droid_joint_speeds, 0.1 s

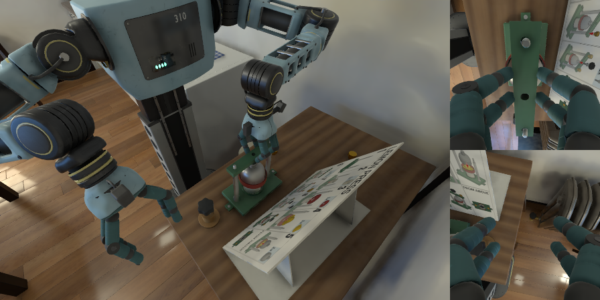R joints 11 76 -9 136 -116 77 -53, 445 -277 260, 49 10 -86, 20 -98 0, 69, tips 19 -43 131, 19 42 131, -19 43 131, -19 -42 131. L joints 77 30 -87 112 -102 91 80, 390 50 182, 0 0 -100, 100 -2 0, 24, tips 19 20 130, 19 -20 130, -19 -20 130, -19 20 130. Torso joints 771. Base. Camera 655 -251 620, -56 40 -73, 64 76 -7

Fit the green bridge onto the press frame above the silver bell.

[0.03, -0.02, -0.02, -0.01, 0.00, 0.02, -0.01, 0.38, 0.000, 0.000, 0.000, 0.000, 0.000, 0.000, 0.000, 0.000, 0.000, 0.000, 0.000, 0.000, 0.00, 0.00, 0.00, -0.01, 0.00, 0.00, -0.01, 0.91, 0.000, 0.123, 0.044, 0.000, -0.216, 0.093, 0.000, -0.207, 0.090, 0.000, 0.209, 0.090, -0.001, 0.000, 0.000, 0.00]
